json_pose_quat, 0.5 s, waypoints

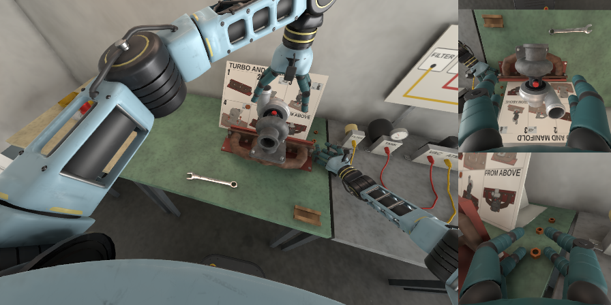R 653 -298 28, 87 43 -24, 44 -90 0, 30, tips 19 -23 131, 19 23 131, -19 23 131, -19 -23 131. L 530 -45 348, 1 1 -100, 9 100 1, 112, tips 19 66 131, 19 -66 131, -19 -66 131, -19 66 131. Base. Head 11 54. Camera 126 12 633, 57 12 -81, 20 -98 0
{"right": {"position": [0.653, -0.298, 0.028], "rotation": [0.141, -0.766, -0.178, -0.602], "gripper": 0.030, "thumb": [0.019, -0.023, 0.131], "index": [0.019, 0.023, 0.131], "middle": [-0.019, 0.023, 0.131], "ring": [-0.019, -0.023, 0.131]}, "left": {"position": [0.530, -0.045, 0.348], "rotation": [0.006, 0.047, 0.999, 0.003], "gripper": 0.112, "thumb": [0.019, 0.066, 0.131], "index": [0.019, -0.066, 0.131], "middle": [-0.019, -0.066, 0.131], "ring": [-0.019, 0.066, 0.131]}, "base": [0.000, 0.000, 0.000], "head": [0.200, 0.943]}

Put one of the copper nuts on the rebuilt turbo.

{"right": {"position": [0.654, -0.298, 0.027], "rotation": [0.140, -0.767, -0.177, -0.601], "gripper": 0.020, "thumb": [0.019, -0.019, 0.131], "index": [0.019, 0.018, 0.131], "middle": [-0.019, 0.018, 0.131], "ring": [-0.019, -0.018, 0.131]}, "left": {"middle": [-0.019, -0.067, 0.131], "ring": [-0.019, 0.067, 0.131]}}
